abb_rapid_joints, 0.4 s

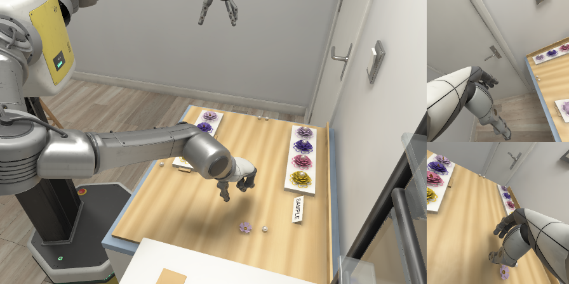R joints 50 81 -67 104 87 -33 -3, 635 -415 80, 0 0 -100, 81 59 0, 42, tips 14 22 134, 26 80 136, 7 80 135, -11 43 71. L joints 74 62 -53 123 63 -91 73, 643 189 336, 0 0 -100, -100 0 0, 104, tips 9 10 133, 25 -112 135, 6 -113 135, -11 -113 131. Torso joints 738. Base. Camera 524 -952 702, 8 77 -64, 100 -9 1
T_ROB_R: MoveAbsJ [50.1,81.2,-67.4,103.8,87.1,-33.1,-3.5], vmax, fine, tool0;
T_ROB_R: g_MoveTo 41.9;
T_ROB_R: Set_thumb [13.8,21.7,134.1];
T_ROB_R: Set_index [25.6,79.6,135.8];
T_ROB_R: Set_middle [7.0,80.0,135.4];
T_ROB_R: Set_ring [-10.8,43.5,71.3];
T_ROB_L: MoveAbsJ [74.2,62.1,-53.2,122.6,62.7,-90.6,72.9], vmax, fine, tool0;
T_ROB_L: g_MoveTo 103.7;
T_ROB_L: Set_thumb [8.8,9.9,133.1];
T_ROB_L: Set_index [24.9,-112.5,134.8];
T_ROB_L: Set_middle [6.5,-112.5,135.3];
T_ROB_L: Set_ring [-11.4,-113.3,131.3];
Set_torso [738.5];
Set_base [0.0,0.0,0.0];

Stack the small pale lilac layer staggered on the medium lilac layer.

T_ROB_R: MoveAbsJ [48.2,79.0,-64.6,90.6,97.9,-34.2,-17.0], vmax, fine, tool0;
T_ROB_R: Set_thumb [14.3,21.4,134.2];
T_ROB_R: Set_index [25.6,79.6,135.7];
T_ROB_R: Set_middle [7.0,80.1,135.4];
T_ROB_R: Set_ring [-10.8,43.5,71.4];
Set_base [0.0,0.1,0.0];
